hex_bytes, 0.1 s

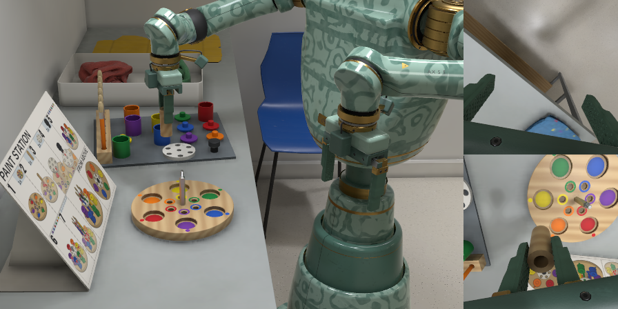R -146 623 1444, -1 100 -1, 36 0 -93, 27. L 215 571 1014, -1 100 0, 54 0 -84, 110. Base. Camera 843, 1 45 89, 100 -1 0

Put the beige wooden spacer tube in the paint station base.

81091A7C37FC80A810CCA800800800800800800000800800800
